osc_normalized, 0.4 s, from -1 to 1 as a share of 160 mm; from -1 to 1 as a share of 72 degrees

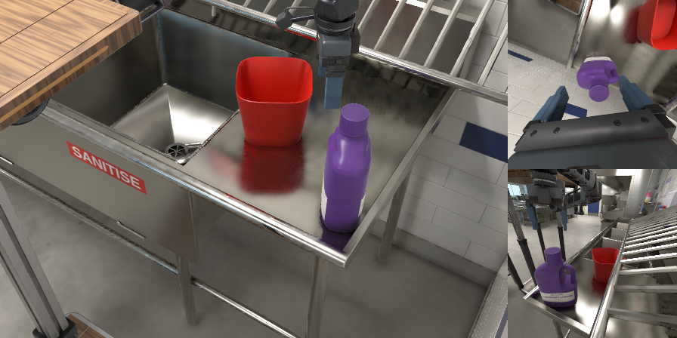R 662 -466 1227, -3 -4 -100, 83 56 -4, 94. Camera -140 -819 1891, 58 38 -72, 54 -84 -1

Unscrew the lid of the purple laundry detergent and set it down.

[0.242, -0.298, -0.199, 0.028, -0.016, -0.152, -1.00]
